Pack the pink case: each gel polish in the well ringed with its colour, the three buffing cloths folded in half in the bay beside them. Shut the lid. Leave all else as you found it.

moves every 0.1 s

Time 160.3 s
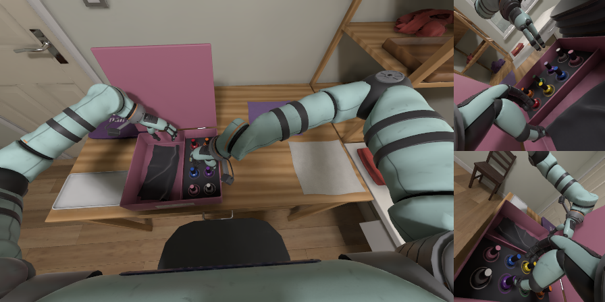C558 R484609305499600501407499536037t513515605i518564605m503564605e577548311 L441615337500600500400500492040t512487605i518434605m503434606e381573275 E497552

R551501508499513499500t500498500i500502500m500502500e547494483
R551502508500513499500t500493500i500506500m500506500e546493480
R551502508500513499500t500498500i500502500m500502500
R551503508500513499500t500493500i500506500m500506500
R550504508500513499500t500498500i500502500m500502500
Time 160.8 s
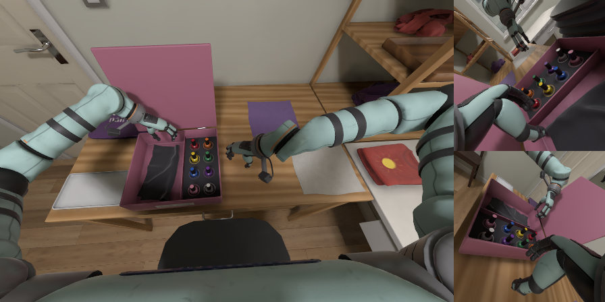C558 R511610310500600500419499558049t512509605i518570605m503570605e602546298 L441615337500600500400500492040t512487605i518434605m503434606e381573275 E497552

R550506508500513500500t500495500i500505500m500505500
R549507508500512500500t500498500i500502500m500502500
R549508509500511499500t500495500i500504500m500504500
R548509509500511499500t500497500
R548510509500512499500t500496500i500504500m500504500
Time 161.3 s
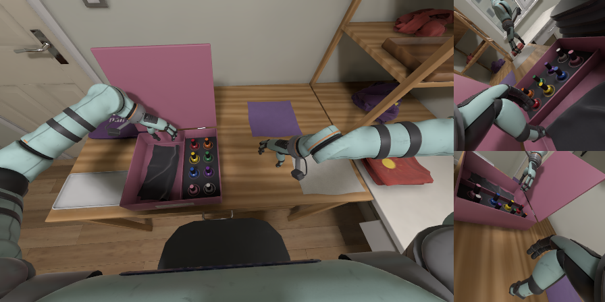C558 R538615315500600500434500575060t512503605i518575605m503576605e620542278 L441615337500600500400500492040t512487605i518434605m503434606e381573275 E497552

R548511509500512499500
R547511508500513500500t500496500i500504500m500504500
R547511509500513500500
R546511509500513500500t500497500i500503500m500503500
R544510508500513499500t500497500i500503500m500503500
